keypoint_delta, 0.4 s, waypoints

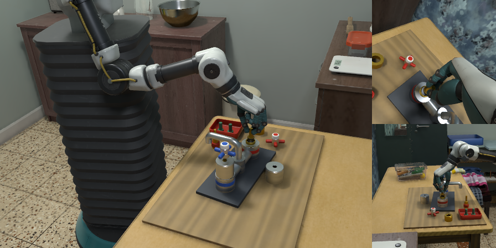R 151 572 943, -1 100 -1, 98 1 -21, 3, tips 14 37 125, 24 53 126, 6 56 125, -10 42 60, -22 40 54. Base. Camera 682, -3 50 87, 100 7 0

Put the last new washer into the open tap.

R501510500504499499495499501t501506498i499496499m500497499r500500500l500500500 B500500500
